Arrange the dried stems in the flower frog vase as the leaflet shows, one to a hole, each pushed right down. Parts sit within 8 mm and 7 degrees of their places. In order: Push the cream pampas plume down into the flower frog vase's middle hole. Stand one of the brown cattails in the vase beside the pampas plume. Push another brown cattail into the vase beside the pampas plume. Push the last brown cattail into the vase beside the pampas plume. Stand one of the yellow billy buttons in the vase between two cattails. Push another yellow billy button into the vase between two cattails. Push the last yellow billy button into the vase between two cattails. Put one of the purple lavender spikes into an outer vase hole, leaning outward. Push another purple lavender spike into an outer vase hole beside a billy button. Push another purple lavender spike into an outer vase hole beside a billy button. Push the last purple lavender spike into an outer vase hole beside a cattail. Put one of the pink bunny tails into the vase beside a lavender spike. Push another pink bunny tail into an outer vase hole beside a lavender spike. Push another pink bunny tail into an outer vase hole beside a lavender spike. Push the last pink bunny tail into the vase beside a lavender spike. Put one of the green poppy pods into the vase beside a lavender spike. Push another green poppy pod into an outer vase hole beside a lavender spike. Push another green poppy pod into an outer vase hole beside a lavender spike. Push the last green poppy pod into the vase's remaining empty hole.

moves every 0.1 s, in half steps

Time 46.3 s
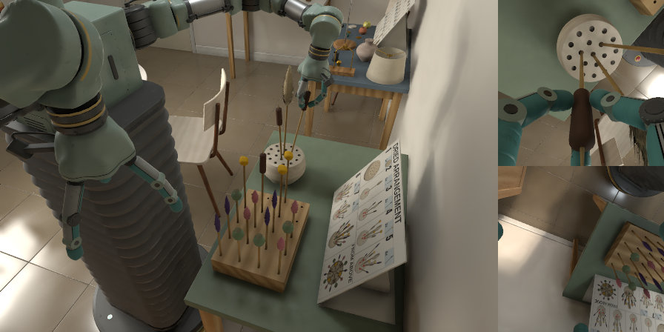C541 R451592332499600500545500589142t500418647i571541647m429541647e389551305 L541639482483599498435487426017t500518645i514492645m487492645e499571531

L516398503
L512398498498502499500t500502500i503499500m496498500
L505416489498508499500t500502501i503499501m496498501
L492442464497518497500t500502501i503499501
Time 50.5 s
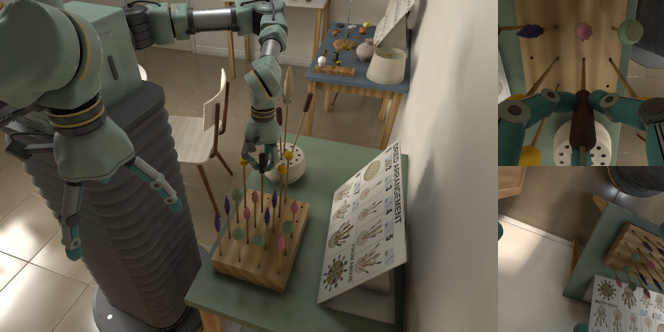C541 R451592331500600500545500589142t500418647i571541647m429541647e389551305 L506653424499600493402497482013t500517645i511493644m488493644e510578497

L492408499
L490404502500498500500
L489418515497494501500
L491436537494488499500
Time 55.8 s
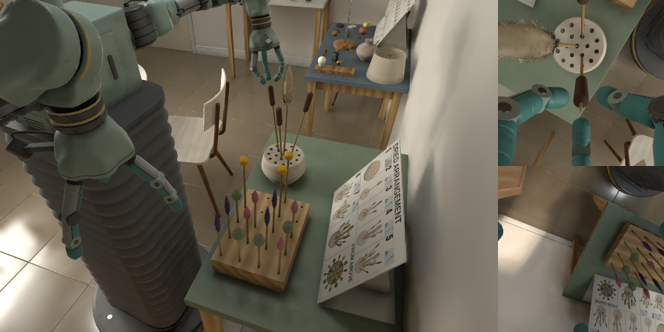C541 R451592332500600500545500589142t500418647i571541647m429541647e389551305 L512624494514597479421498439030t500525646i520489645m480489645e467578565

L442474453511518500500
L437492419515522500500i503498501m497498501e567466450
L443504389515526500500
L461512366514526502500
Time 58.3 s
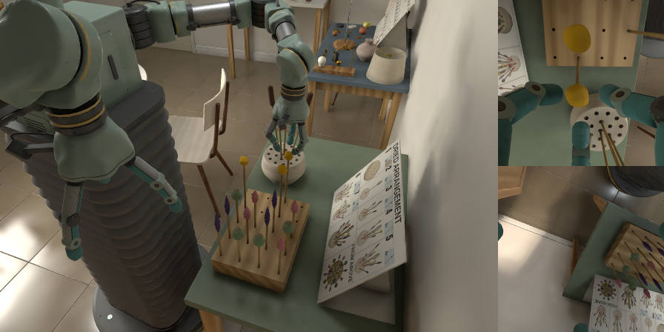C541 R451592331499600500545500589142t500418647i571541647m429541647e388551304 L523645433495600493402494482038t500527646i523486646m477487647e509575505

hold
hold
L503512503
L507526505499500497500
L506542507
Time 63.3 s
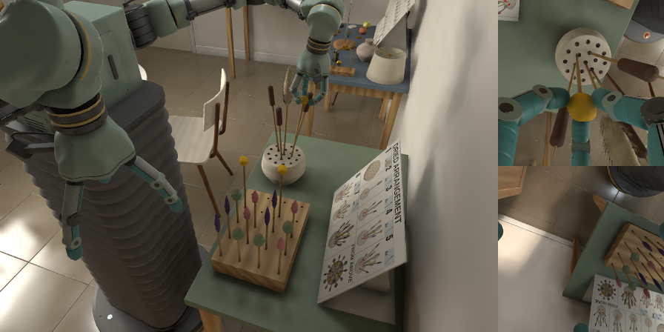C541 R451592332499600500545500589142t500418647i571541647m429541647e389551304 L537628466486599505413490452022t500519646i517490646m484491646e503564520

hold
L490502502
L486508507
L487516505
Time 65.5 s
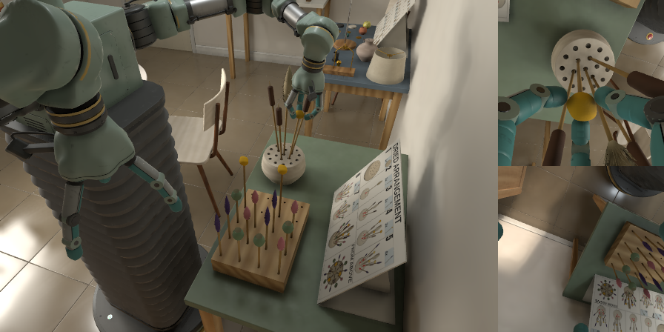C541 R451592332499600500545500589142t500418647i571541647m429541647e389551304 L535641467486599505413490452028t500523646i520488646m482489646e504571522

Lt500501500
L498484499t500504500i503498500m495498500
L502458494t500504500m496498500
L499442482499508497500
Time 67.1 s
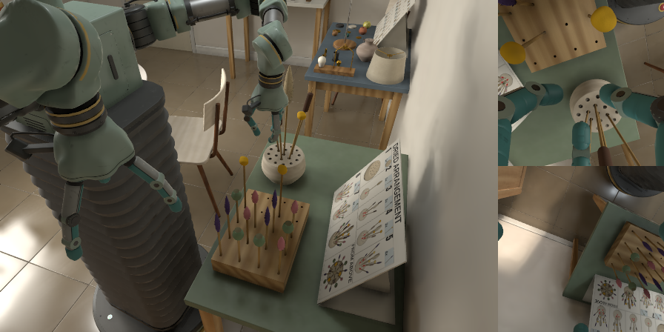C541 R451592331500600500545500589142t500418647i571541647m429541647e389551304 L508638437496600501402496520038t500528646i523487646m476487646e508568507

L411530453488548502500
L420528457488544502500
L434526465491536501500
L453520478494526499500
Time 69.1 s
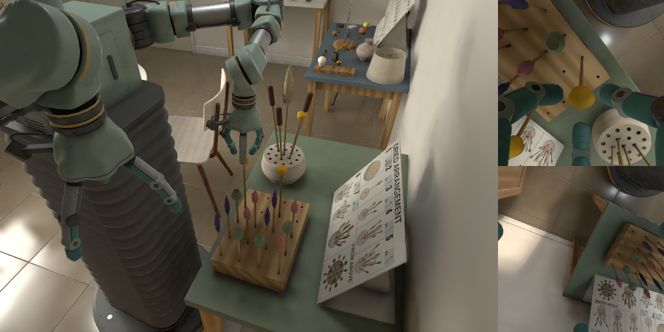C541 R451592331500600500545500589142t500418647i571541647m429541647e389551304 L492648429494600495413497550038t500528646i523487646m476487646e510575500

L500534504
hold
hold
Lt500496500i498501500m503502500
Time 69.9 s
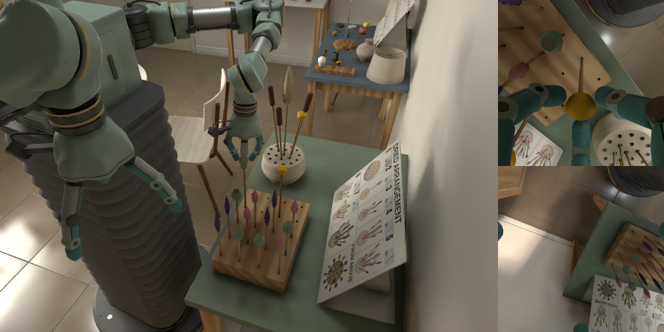C541 R451592331500600500545500589142t500418647i571541647m429541647e389551304 L493653429494600495413497550030t500522646i521488646m480489646e510578499

Lt500496500i497502500m504502500
Lt500495500i497502500m504502500
Lt500501500i497502500m504502500
Lt500499500i499500500m501501500
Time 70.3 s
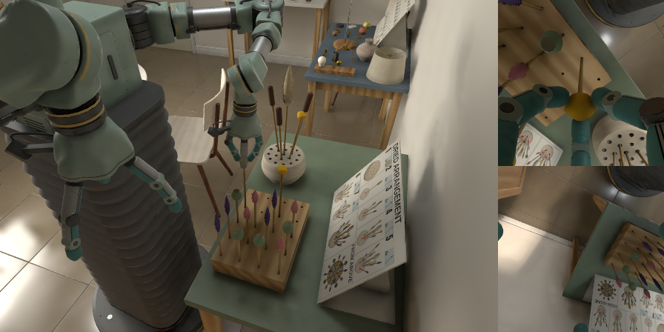C541 R451592331500600500545500589142t500418647i571541647m429541647e389551304 L493652429494600495413497550024t500520647i518490647m484490647e510578499

Lt500494497i494503497m506504496
Lt500489495i489506494m511507493
Lt500487494i486508493m514508492
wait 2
L496464500
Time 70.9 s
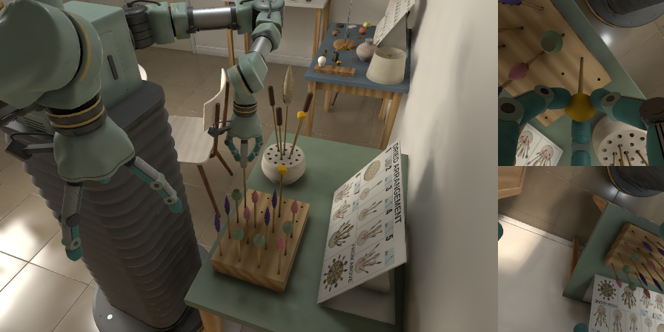C541 R451592331500600500545500589142t500418647i571541647m429541647e389551304 L493653429494600495413497550021t500518646i517491645m485491646e510578499

L494430499
L492406499
L491404501
L493420510501498498500
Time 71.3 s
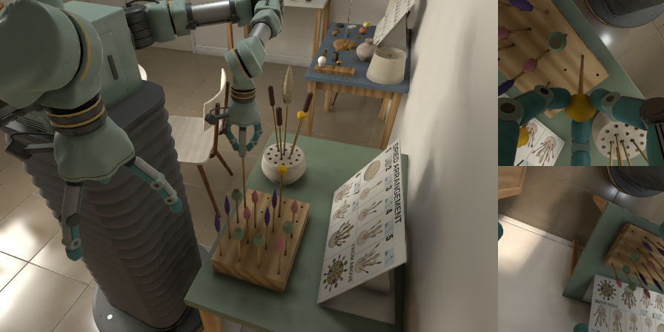C541 R451592331500600500545500589142t500418647i571541647m429541647e389551304 L492641429494600494413497550021t500518646i517490646m485491646e510571500

L499436528500494496500
L510448563501488494500
L522454596501484494500
L531456622499482493500
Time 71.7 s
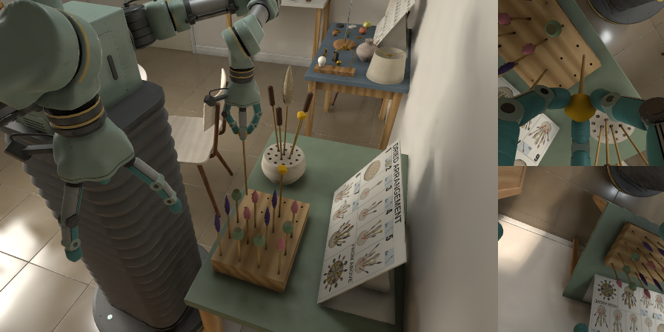C541 R451592331500600500545500589142t500418647i571541647m429541647e389551304 L493631436497600494411500545021t500518646i517490646m485491646e507565509

L534458634499480491500
L537460638499476487500
L538464636500474485500
L538482629498472484500
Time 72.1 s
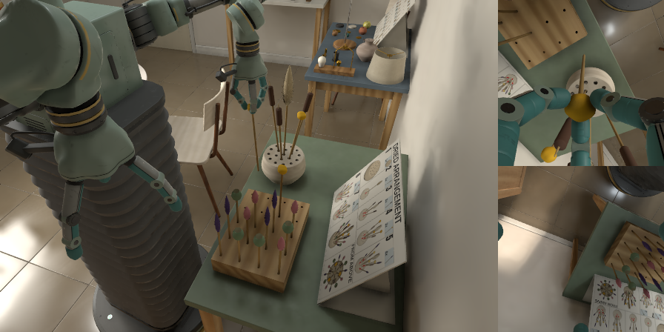C541 R451592332500600500545500589142t500418647i571541647m429541647e388551304 L500625458504600493406506533021t500518646i517490646m485491646e498563532

L539500619500472485500
L536516600499478487500
L529522580502486490500
L517516551501492494500
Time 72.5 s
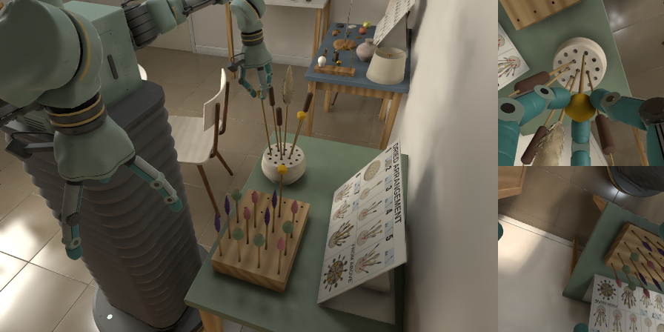C541 R451592332500600500545500589142t500418647i571541647m429541647e389551305 L506627475512599494403513521021t500518646i517490646m485491646e486568548

hold
hold
hold
hold
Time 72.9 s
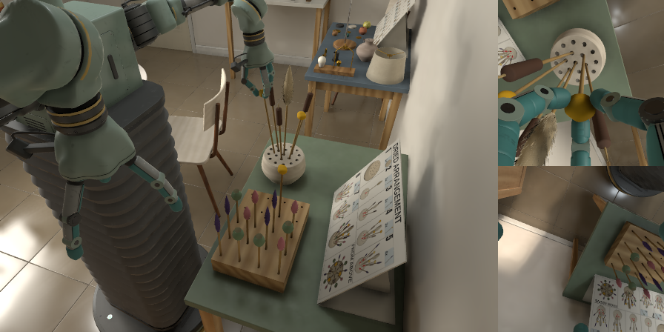C541 R451592332499600500545500589142t500418647i571541647m429541647e389551305 L507628478514599494403515519021t500518646i517490646m485491646e484570551

hold
hold
L498496499
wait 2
L503504497
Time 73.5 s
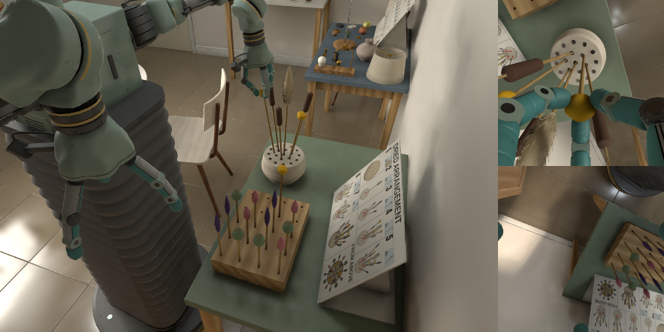C541 R451592332499600500545500589142t500418647i571541647m429541647e389551305 L507628478514599494403515519021t500518646i517490646m485491646e484570550

L506510496
L506516496
L503520497
L502530496
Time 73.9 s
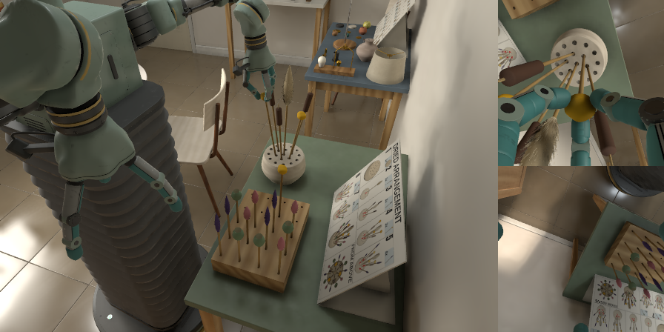C541 R451592332499600500545500589142t500418647i571541647m429541647e389551305 L509631477514599494403514519021t500518646i517490646m485491646e485570550

L502542496
L502550496i487509493m513509493
L504550500
L502536501
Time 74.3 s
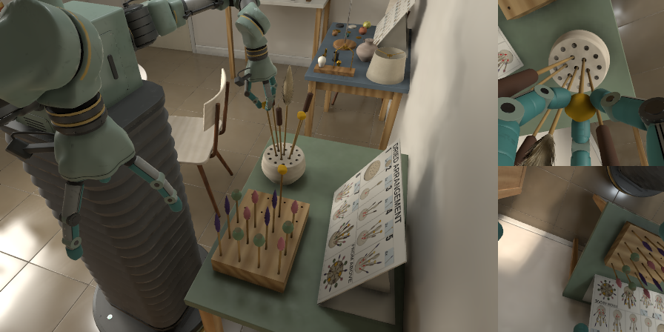C541 R451592332499600500545500589142t500418647i571541647m429541647e389551305 L509639477514599494403514519020t500518646i517491646m485491646e486573549

hold
L498506499
hold
hold
hold
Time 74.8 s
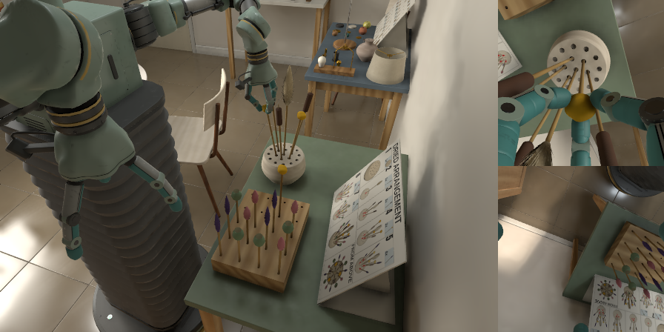C541 R451592332500600500545500589142t500418647i571541647m429541647e389551305 L510641477514599494403515519020t500518646i517491646m485491646e487574549

Lt500494498i493504497m506505497
Lt500499500i499500500m501500500
Lt500502500i501499500m499499500
Lt500503500i502499500m498499500
Li503499500m497499500
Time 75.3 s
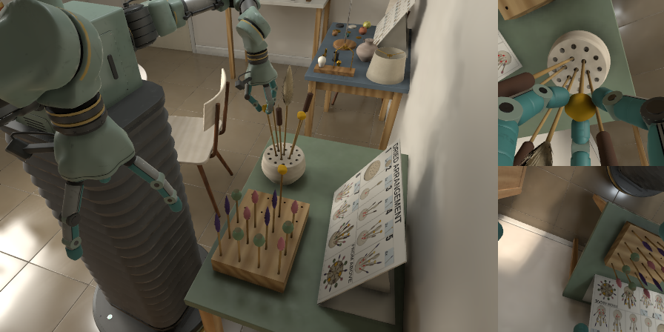C541 R451592332500600500545500589142t500418647i571541647m429541647e389551304 L510640477514599494403515519025t500521646i519490646m483490646e487574549

Lt500502500
Lt500502500i501499500m498499500
Lt500502500m498499500
L496484500t500505500i503498500m495497500
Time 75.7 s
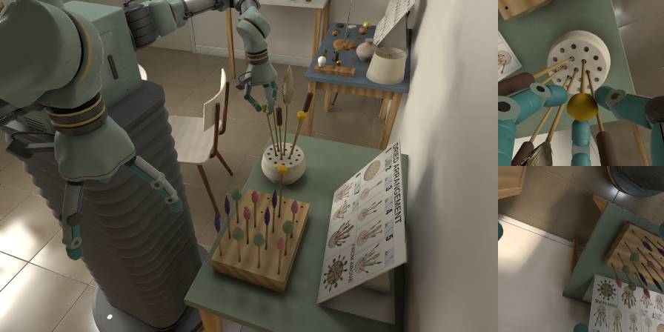C541 R451592332499600500545500589142t500418647i571541647m429541647e389551305 L510641477514599494403515519029t500523647i520489646m481489646e487574549

L491462501
L486446492i503498500
L480446481501500503500
L474458454502500505500
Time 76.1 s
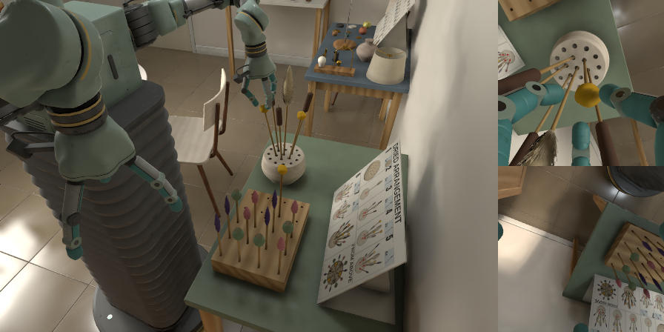C541 R451592332499600500545500589142t500418647i571541647m429541647e389551305 L508634476514599494403514519038t500527647i523487646m477486646e487572548

L468470421501500507500e556466424
L468484391502500510500
L476494372502498512500
L491506363501498513500
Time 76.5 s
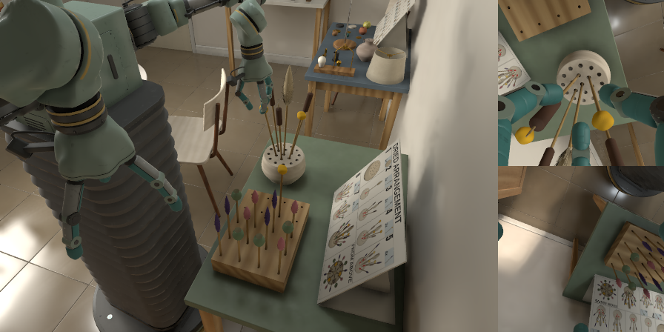C541 R451592332499600500545500589142t500418647i571541647m429541647e389551305 L504631461509600496402510519038t500527647i524487646m476486646e497567534

L508516364501498513500
L523528369500498515500
L539536373499498513500
L549542380499498513500
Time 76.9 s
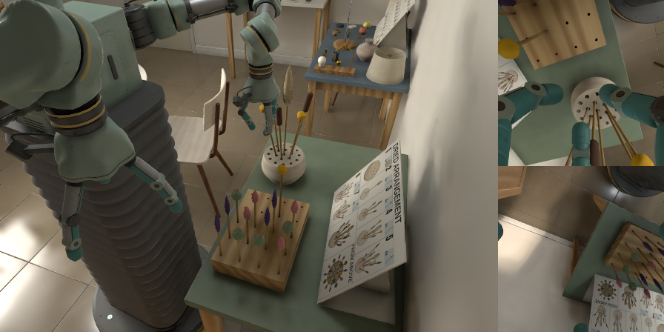C541 R451592331499600500545500589142t500418647i571541647m429541647e389551304 L507635439501600496402501518038t500527647i524487646m476486646e507567512

L555544386500498511500
L551542400498498510500
L543538419499500508500
L531526443
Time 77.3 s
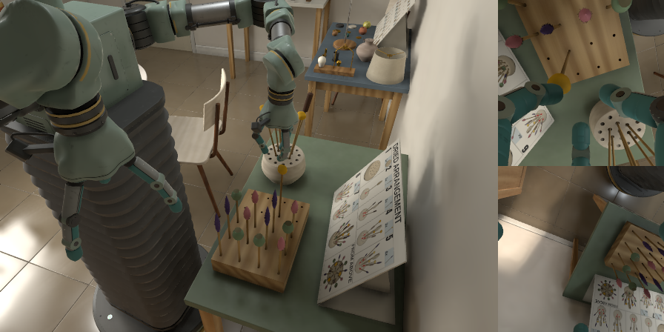C541 R451592331499600500545500589142t500418647i571541647m429541647e389551304 L515642422494600497402495517038t500527647i524487646m476486646e510572494

L515514470
hold
L500500500
hold
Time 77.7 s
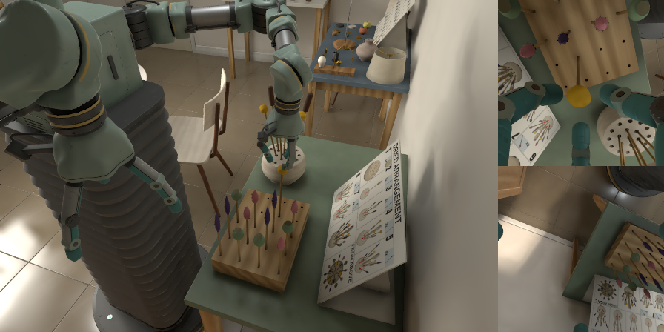C541 R451592331500600500545500589142t500418647i571541647m429541647e388551304 L517644418493600496402494517038t500527647i524487646m476486646e511574489

hold
hold
hold
L498498504
L500498504
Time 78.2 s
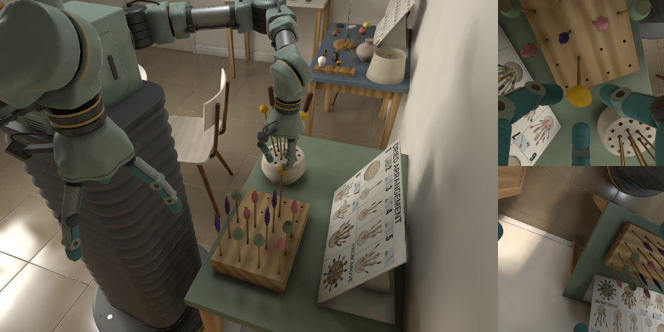C541 R451592331500600500545500589142t500418647i571541647m429541647e388551304 L518644418493600496402494518038t500527647i524487646m476486646e511574489

hold
hold
hold
hold
L502512505500498500500
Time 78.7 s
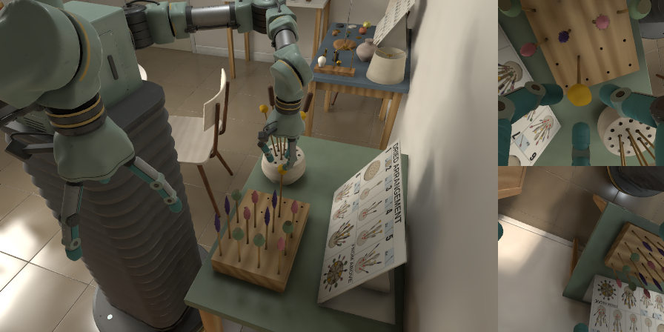C541 R451592331500600500545500589142t500418647i571541647m429541647e388551304 L518644418494600496402494517038t500527647i524487646m476486646e511574490

L505528509
L505542509
L501546507
L498534504
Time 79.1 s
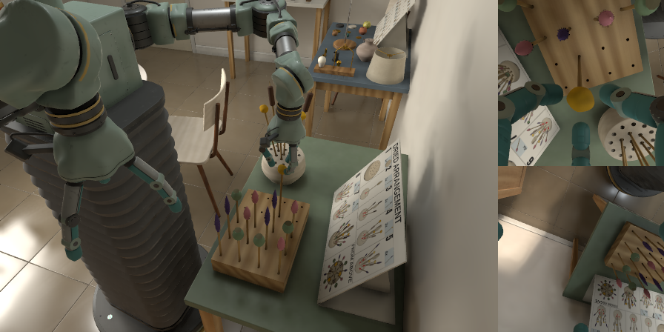C541 R451592331500600500545500589142t500418647i571541647m429541647e388551304 L519650419493600496402494517038t500527647i524487646m476486646e511577490

hold
L497506501498500499500
Lt500496500i497501500m503502500
Lt500495500i497502500
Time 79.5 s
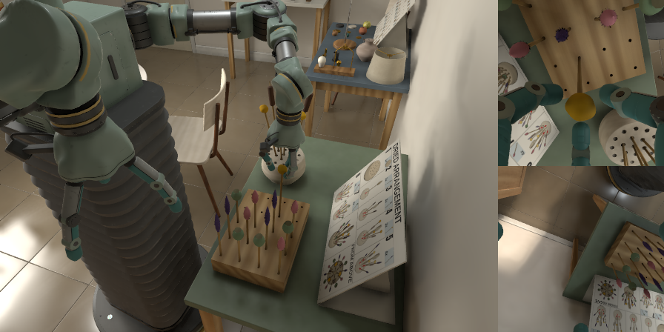C541 R451592331500600500545500589142t500418647i571541647m429541647e388551304 L519653419494600496402494517037t500527647i523487646m477487646e511579490

Lt500495500i497502500m503502500
Lt500495500i497502500m503502500
Lt500495500i497502500m503502500
Lt500495500i497502500m503502500
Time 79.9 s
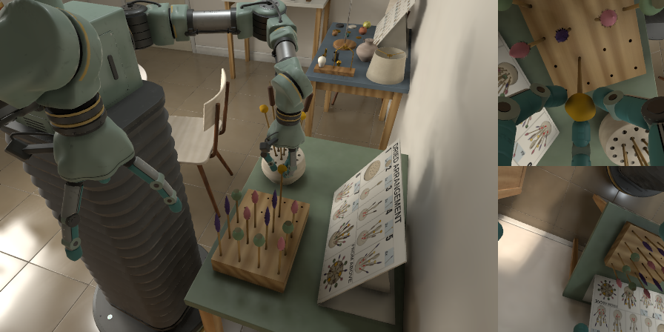C541 R451592331500600500545500589142t500418647i571541647m429541647e388551304 L519653419494600496402494517027t500520647i520489646m481489646e511579490

Lt500495500i497502500m504502500
Lt500499500i496502500
Lt500499500i499500500m501500500
Lt500495497i494503497m506503497
Lt500489495i489506494m511507494
Lt500487494i485508492m514509492
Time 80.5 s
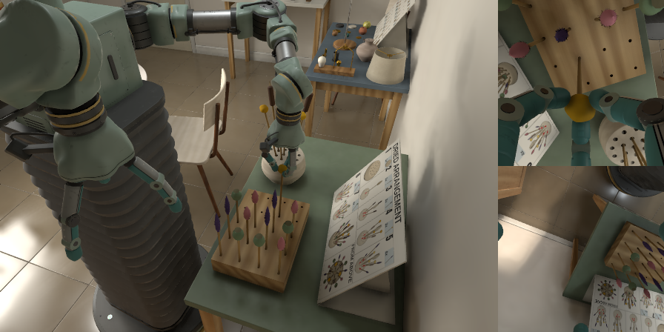C541 R451592331500600500545500589142t500418647i571541647m429541647e388551304 L519653419494600496402494517021t500517646i517490646m483490646e511579490

Li486508493
Li487508493
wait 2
L497462501
L496428500
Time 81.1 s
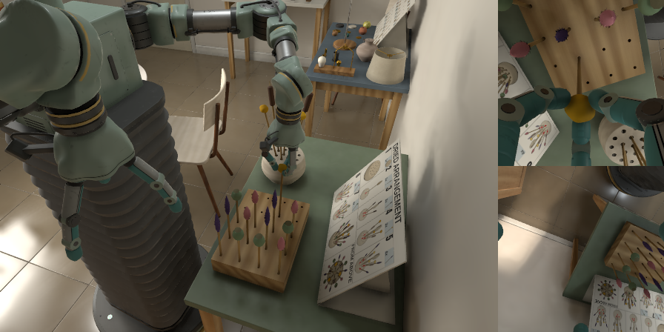C541 R451592331499600500545500589142t500418647i571541647m429541647e388551304 L519650419494600496402494517020t500516646i517490646m483490646e511578490

L494400498
L495398502499496502500
L508406521497488501500
L527420544497476503500
